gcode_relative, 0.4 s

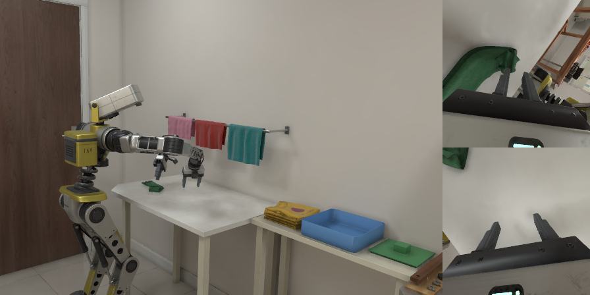R 428 -292 95, 17 39 -91, 91 -42 0, 71. L 412 14 83, -58 -43 -69, -55 -42 73, 26. Base. Camera -915 -1939 649, 68 72 -16, 73 -68 4

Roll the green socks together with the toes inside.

T2 G91 G1 X-7.4 Y-4.7 Z1.0 A8.0 B-5.0 C8.8 S37.2
